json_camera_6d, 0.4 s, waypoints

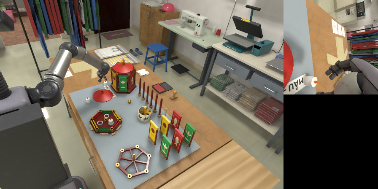R -296 -126 1429, 23 49 84, -79 -41 45, 37, tips 13 14 105, 20 64 106, 6 64 105, -8 34 55. Base. Camera 931, 5 -77 -63
{"arm": {"position": [-0.296, -0.126, 1.429], "rotation": [-0.568, 0.768, -0.295, -0.791, -0.410, 0.454], "gripper": 0.037, "thumb": [0.013, 0.014, 0.105], "index": [0.020, 0.064, 0.106], "middle": [0.006, 0.064, 0.105], "ring": [-0.008, 0.034, 0.055]}, "base": [0.000, 0.000, 0.000]}

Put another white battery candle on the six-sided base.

{"arm": {"position": [-0.299, -0.128, 1.489], "rotation": [-0.664, 0.729, -0.166, -0.673, -0.485, 0.559], "gripper": 0.038, "thumb": [0.013, 0.014, 0.105], "index": [0.020, 0.064, 0.106], "middle": [0.005, 0.064, 0.106], "ring": [-0.008, 0.034, 0.055]}, "base": [0.000, 0.000, 0.000]}
